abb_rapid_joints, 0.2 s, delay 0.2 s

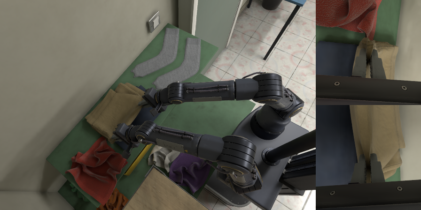R joints -63 54 -38 68 10 30 -66, 596 193 1197, 65 35 -67, 72 0 70, 7. L joints -38 24 -56 92 -26 23 103, 596 385 1197, 65 35 -67, 71 0 70, 7. Torso joints 594. Base. Camera 242 409 2070, 31 -27 -91, -80 -59 -10
T_ROB_R: MoveAbsJ [-62.6,54.0,-37.6,67.9,10.2,29.6,-65.6], vmax, fine, tool0;
T_ROB_R: g_MoveTo 7.1;
T_ROB_L: MoveAbsJ [-37.5,23.8,-55.9,92.5,-25.7,22.9,103.4], vmax, fine, tool0;
T_ROB_L: g_MoveTo 6.6;
Set_torso [593.5];
Set_base [0.0,0.0,0.0];

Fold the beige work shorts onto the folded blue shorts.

T_ROB_R: MoveAbsJ [-63.9,53.2,-37.4,70.9,13.5,33.2,-65.9], vmax, fine, tool0;
T_ROB_R: g_MoveTo 5.3;
T_ROB_L: MoveAbsJ [-37.6,22.0,-55.3,95.2,-26.0,27.8,100.5], vmax, fine, tool0;
T_ROB_L: g_MoveTo 4.3;
